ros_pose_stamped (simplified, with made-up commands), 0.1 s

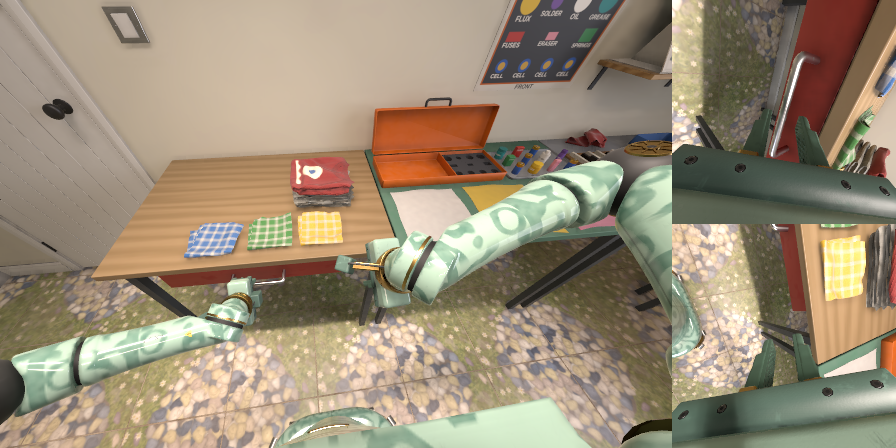R 384 -113 915, 46 14 -88, 88 1 47, 23. L 485 190 732, 71 1 -70, 70 0 71, 31. Base. Head -8 48. Camera 154 -11 1346, 66 -9 -74, -14 -99 0
right_pose: {position: {x: 0.3843, y: -0.1128, z: 0.9152}, orientation: {x: 0.670, y: 0.700, z: 0.216, w: 0.122}}
right_gripper: {position: 0.0233}
left_pose: {position: {x: 0.4849, y: 0.1900, z: 0.7319}, orientation: {x: 0.651, y: 0.655, z: 0.275, w: 0.269}}
left_gripper: {position: 0.0311}
base: {forward: 0.0000, left: 0.0000, turn_left: 0.000}
head: {pan: -0.139, tilt: 0.837}

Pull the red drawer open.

left_pose: {position: {x: 0.4856, y: 0.1901, z: 0.7310}, orientation: {x: 0.651, y: 0.655, z: 0.275, w: 0.269}}
base: {forward: -0.0001, left: -0.0002, turn_left: 0.000}
